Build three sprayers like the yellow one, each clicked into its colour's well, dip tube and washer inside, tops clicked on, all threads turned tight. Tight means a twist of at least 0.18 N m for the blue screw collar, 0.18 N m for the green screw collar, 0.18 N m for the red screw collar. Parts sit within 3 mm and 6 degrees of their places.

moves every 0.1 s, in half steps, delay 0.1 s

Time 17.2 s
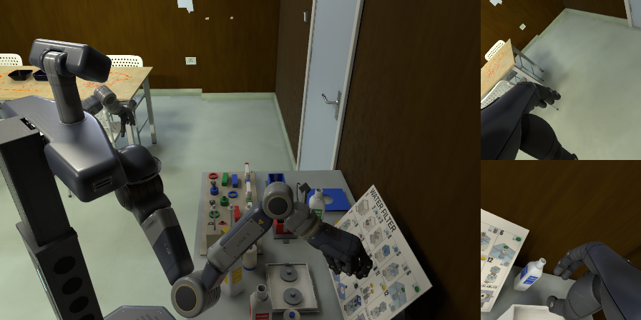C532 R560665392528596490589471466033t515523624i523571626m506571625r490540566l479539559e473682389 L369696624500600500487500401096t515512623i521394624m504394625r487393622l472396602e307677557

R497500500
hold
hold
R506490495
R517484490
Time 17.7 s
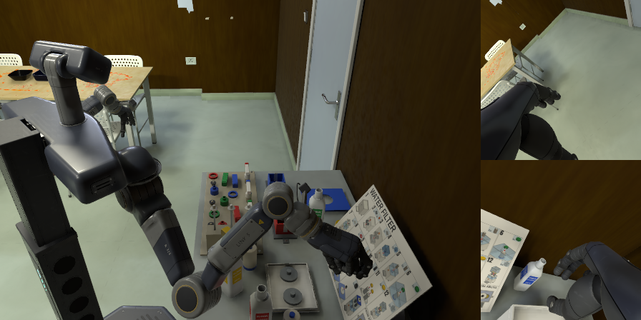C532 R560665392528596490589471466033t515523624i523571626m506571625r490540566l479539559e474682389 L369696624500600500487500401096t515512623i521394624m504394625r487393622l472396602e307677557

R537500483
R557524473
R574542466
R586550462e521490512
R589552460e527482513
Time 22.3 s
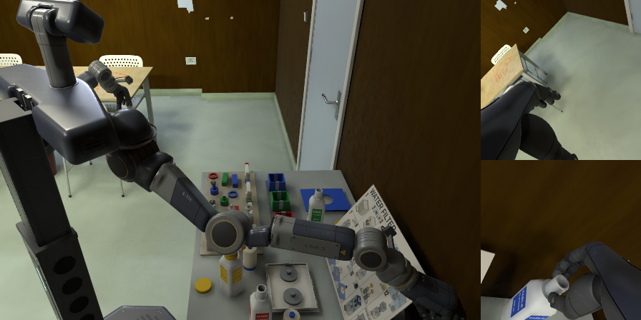C532 R606681372527596490589471466020t515529624i524563626m506564625r490543556l478541551e493646402 L369671624500600500487500401096t515512623i521394624m504394625r487393622l472396602e307652556

hold
hold
R497474500
R497448500
R497424500
R497410500500498500500 L497500500
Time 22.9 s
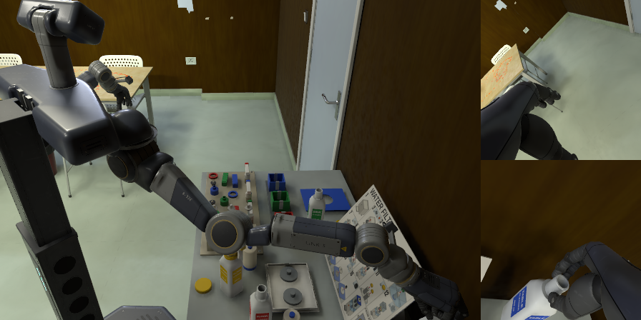C532 R607676372527596490589471466020t515529624i524563626m506564625r490543556l478541551e493644401 L369671624500600500487500401096t515512623i521394624m504394625r487393622l472396602e307652557

R496396501502496499500
R494392502502494499500
R488394514502492499500
R481406531502490499500
R468436555504490499500e488508487
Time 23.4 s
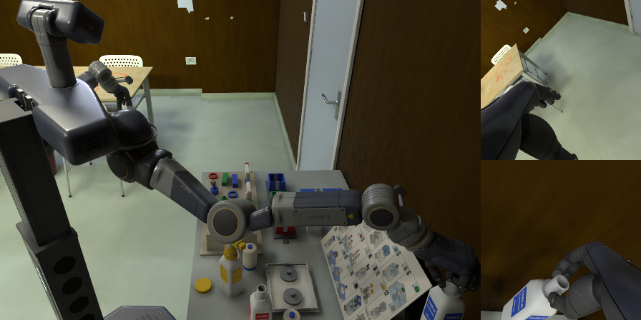C532 R606649373529595492591470470020t515529624i524563626m506564625r490543556l478541551e495634399 L369671624500600500487500401096t515512623i521394624m504394625r487393622l472396602e307652557

R459468577504490499500t501514496e478534484
R452498587503492498500t502516495i498492497m500494497
R449516594503492498500t502518495i498491497m500493497
R448528595503492500500t502519494i498490497
R449530596503492500500
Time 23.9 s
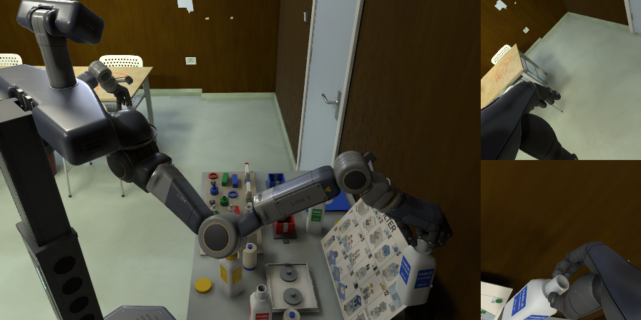C532 R595642393531595497592469477019t516529624i524563625m506563624r490543556l478541551e489644396 L369671624500600500487500401096t515512623i521394624m504394625r487393622l472396602e307652557

R449530596503492500500e479552512
R449528596503492500500e481546514
R449528596504492499500e482544520
R449530596504492499500e485544523
R450530595503492500500e486540525
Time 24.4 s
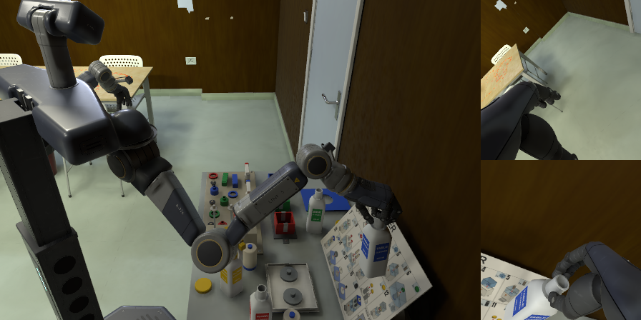C532 R581650420532595501593469483019t516529624i524563625m507563624r490543556l478541551e484659400 L369671624500600500487500401096t515512623i521394624m504394625r487393622l472396602e307652557

R449528594503492500500e487536527
R449526594502492499500e488532528
R449528594502492499500e490532530
R449526594503492500500e492528530
R451526592504492499500e495526534
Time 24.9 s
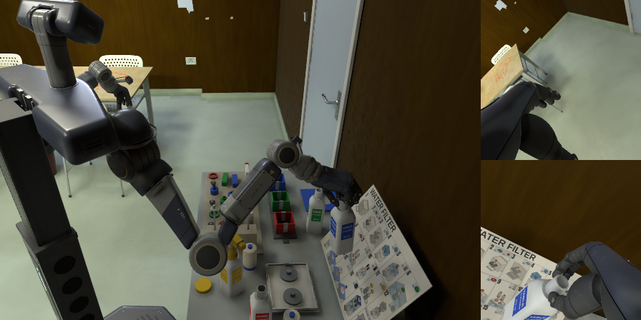C532 R567658446533594505594468489019t516529624i524563625m507563624r490543556l478541551e480669407 L369671624500600500487500401096t515512623i521394624m504394625r487393622l472396602e307652557

R451528592503492500500e495524534
R451528592502492499500e496522535
R451526592502492499500e497518537
R449526594503492500500e498516538
R449526594504492499500e499514540
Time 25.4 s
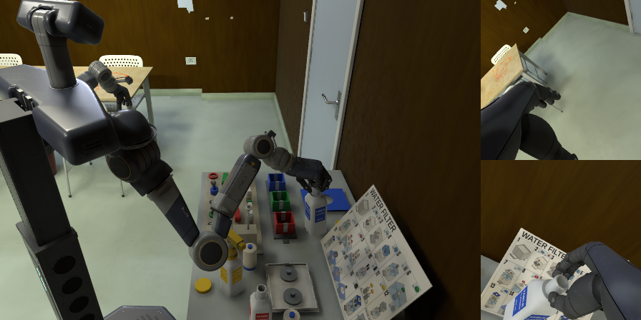C532 R554665472533594509594467495019t516529624i524563625m507563624r490543556l478541551e478675417 L369671624500600500487500401096t515512623i521394624m504394625r487393622l472396602e307652557

R450528591503494498500e501512539
R450526591502494499500e505508541
R451526592502492499500e507506544
R452528591502492499500e506504545
R451528592504492499500e507502547
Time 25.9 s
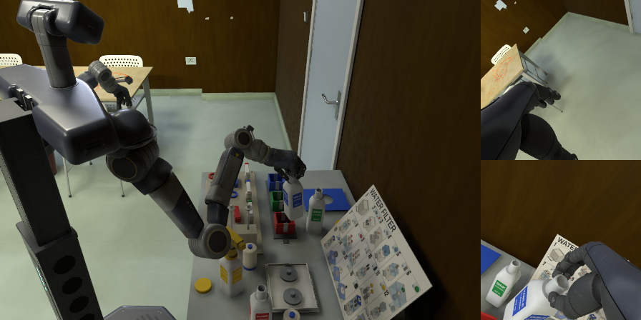C532 R540673498534593513594466500019t516529624i524563625m507563624r490543556l478541551e478678428 L369671624500600500487500401096t515512623i521394624m504394625r487393622l472396602e307652557

R451526592504492499500e509498550
R451526590502492499500e509496553
R455524582502494499500e508494551
R462520570502494499500e506494545
R470514551e505496534
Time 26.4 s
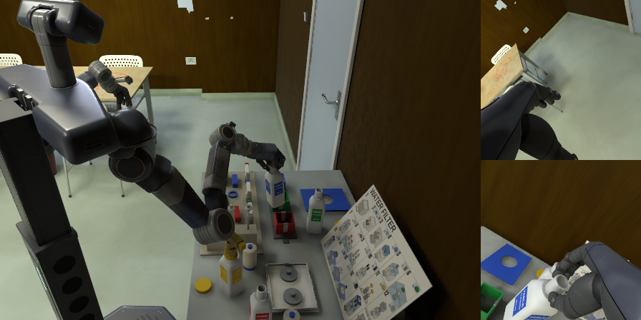C532 R527681523534593517593465506019t516529624i524563625m507563624r490543556l478541551e480678442 L369671625500600500487500401096t515512623i521394624m504394625r487393622l472396602e307652557

R480510534503496500500e502496523
R491506514
R498502501
hold
hold
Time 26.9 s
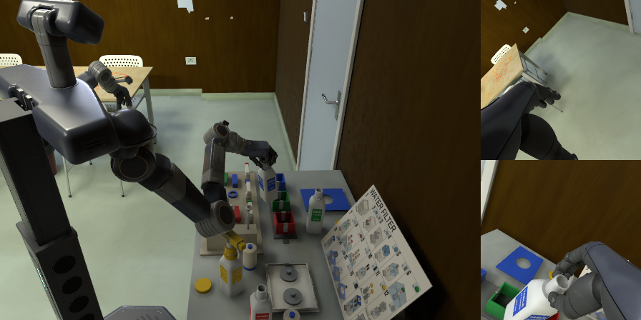C532 R522683532533592519593465508019t516529624i524563626m507563624r490543556l478541551e481677447 L369671625500600500487500401096t515512623i521394624m504394625r487393622l472396602e307652556

hold
hold
hold
R501498494
hold
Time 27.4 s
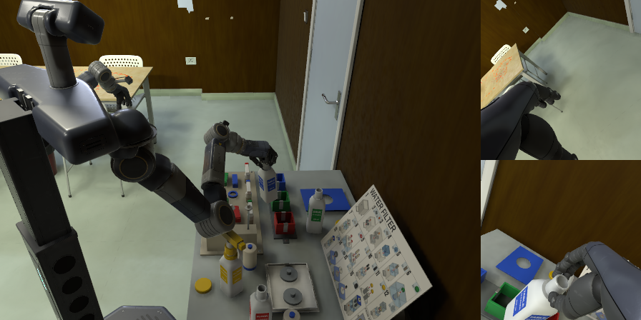C532 R522683532533592519593465508019t516529624i524563625m507563624r490543556l478541551e481677447 L369671625500600500487500401096t515512623i521394624m504394625r487393622l472396602e307652556

hold
hold
Rt501518494m499494498 B501502499
B504507496
B508514491
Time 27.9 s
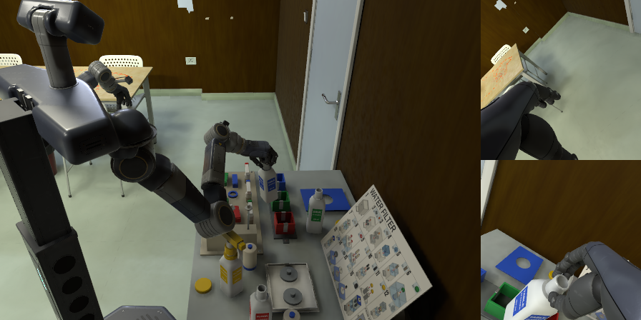C532 R522683532533592519593465508019t516529624i524563625m506563624r490543556l478541551e480677447 L369671625500600500487500401096t515512623i521394624m504394625r487393622l472396602e307652557

B512522485
R499500506499500498500 B516529480
B520536476
B523542473
B526546469
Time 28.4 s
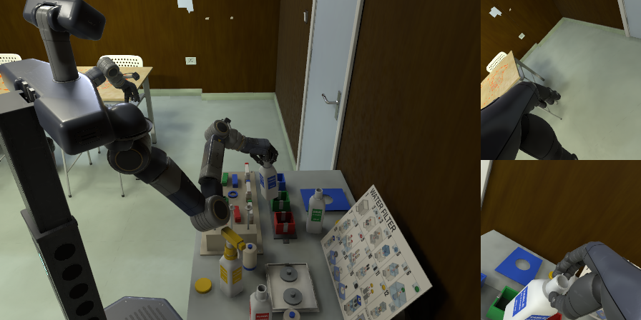C532 R523684537535592517593465503019t515530624i524563626m506564625r490543556l478541551e476677456 L375671639500600500481500402096t515512623i521394624m504394625r487393622l472396602e309652576

B529550466
B532554464
B534558462
B535559460
B535560460
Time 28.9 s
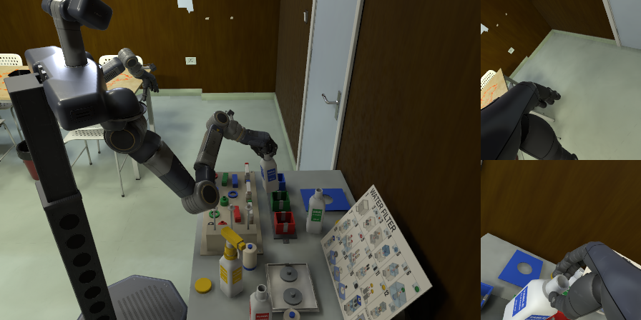C532 R525683550537592512593464490019t515530624i524563626m506564625r490543556l478541551e467677476 L391671671500600500468500405096t515512623i521394624m504394625r487393622l472396602e318652616

R498498497 B535560460
B534559460
B533557461
B532555463
B530552466
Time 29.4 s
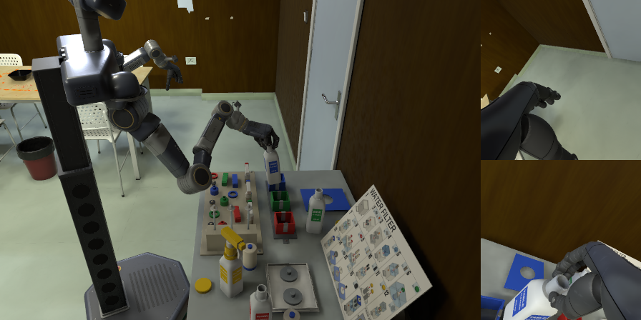C532 R528683565538592506590464476019t515530624i524563626m506564625r490543556l478541551e460677499 L415671704500600500454500411096t515512623i521394624m504394625r487393622l472396602e334652661

B527547469
B524541472
B521536475
B517530480
B512523485
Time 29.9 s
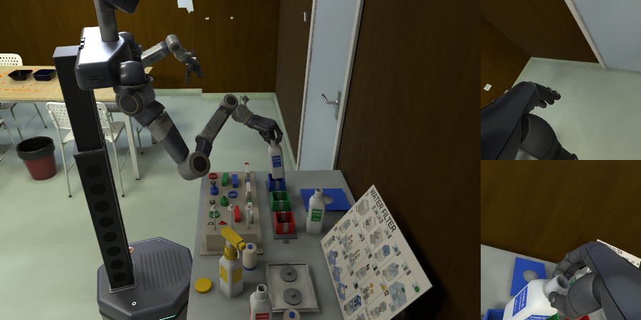C532 R533683576538592502587464466019t515530624i524563626m506564625r490543556l478541551e457677518 L437671727500600500444500417096t515512623i521394624m504394625r487393622l472396602e351652694

B508516490
B504508494
hold
hold
hold
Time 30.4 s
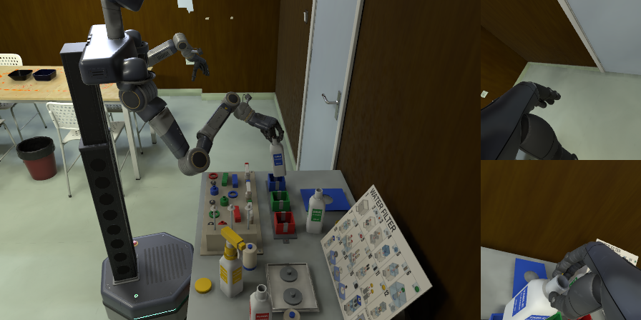C532 R534683578539592501586464463019t515530624i524563626m506564625r490543556l478541551e457677523 L444671733500600500441500419096t515512623i521394624m504394625r487393622l472396602e357652703

hold
hold
hold
hold
hold
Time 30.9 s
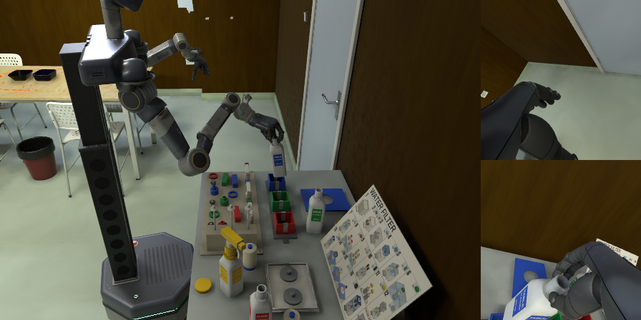C532 R535683578539592501586464463019t515529624i524563626m506564625r490543556l478541551e457677523 L444671733500600500441500419096t515512623i521394624m504394625r487393622l472396602e357652702

hold
hold
R499488498
R497478500
R498482504t500518494i499489496m500494498
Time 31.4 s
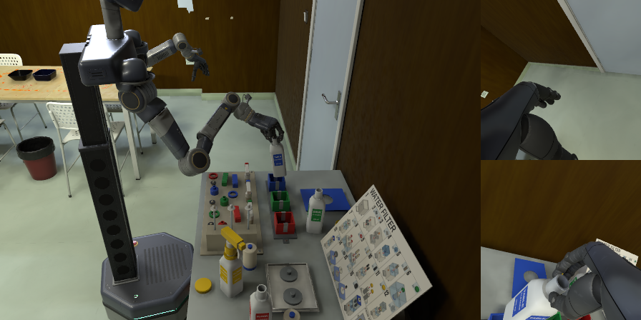C532 R534683578539592501586464463019t515529624i524563626m506564625r490543556l478541551e457677523 L444671733500600500441500419096t515512623i521394624m504394625r487393622l472396602e357652703

R499496508502500499500
R499518506
R498534501
R499534498
R499528498
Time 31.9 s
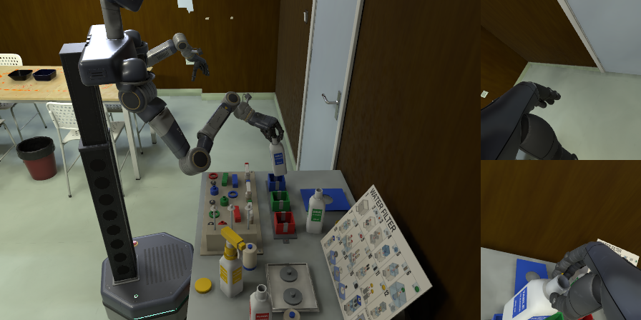C532 R534684580539592501586464463019t513529624i525562625m506564625r490543556l478541551e457678525 L444671733500600500441500419096t515512623i521394624m504394625r487393622l472396602e357652703

R498514497t503519494i498491497
R496504498
hold
hold
R502502499505502506500t504518494i498490497
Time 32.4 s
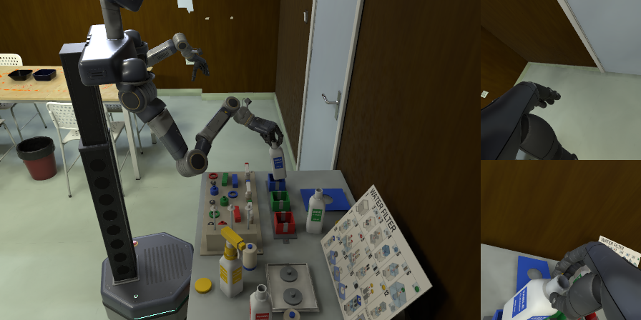C532 R534688580539592501586464463019t513529624i524563625m506564625r490543556l478541551e455679525 L444671733500600500441500419096t515512623i521394624m504394625r487393622l472396602e357652703

R503504498509504513500
R500508497
R496512495
R492512489
R488506487e493502490
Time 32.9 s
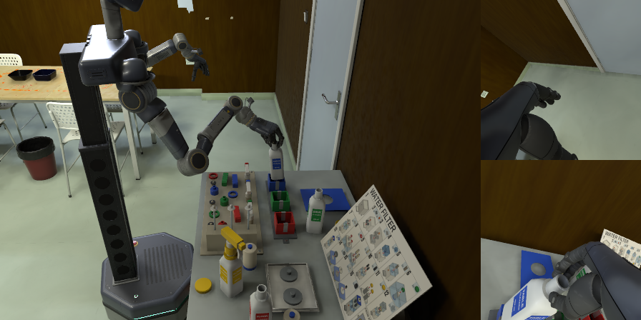C532 R534690580533594504587471460019t515530624i524563625m506564625r490543556l478541551e455679525 L444671733500600500441500419096t515512623i521394624m504394625r487393622l472396602e357652703

R494506492497500502500
R503510500496500505500
R510514510493500507500
R513512515491500509500
R510506510
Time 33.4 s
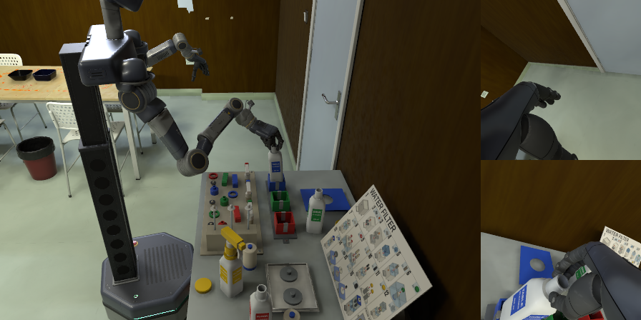C532 R534694580530595501588473461019t515530624i524563625m506564625r490543556l478541551e457678525 L444671733500600500441500419096t515512623i521394624m504394625r487393622l472396602e357652703

hold
R498498497500500500500
hold
R500502500498500501500
R515516514493500507500
